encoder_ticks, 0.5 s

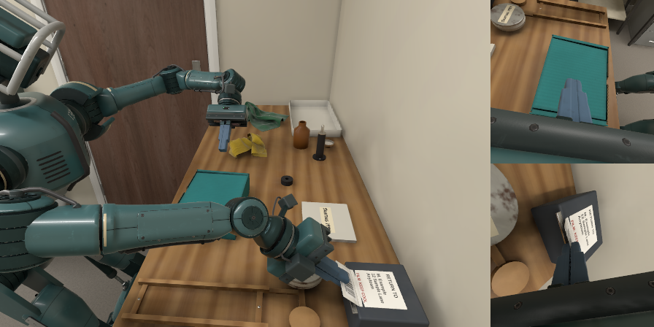R joints 105 30 -119 60 -103 34 -44, 761 -264 98, 79 0 -61, 61 -1 79, 0. L joints 99 45 -89 86 -42 68 -61, 506 96 163, -6 -77 -64, -99 10 -3, 0. Torso joints 302. Base. Camera 635 -630 539, -8 86 -50, 100 8 -2
3241,2390,695,2731,875,2438,1550,0,3174,2563,1034,3021,1566,2826,1350,0,302,0,0,2048

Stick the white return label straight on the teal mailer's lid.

3279,2407,706,2761,891,2475,1536,0,3174,2562,1034,3021,1566,2826,1350,4,302,0,0,2048
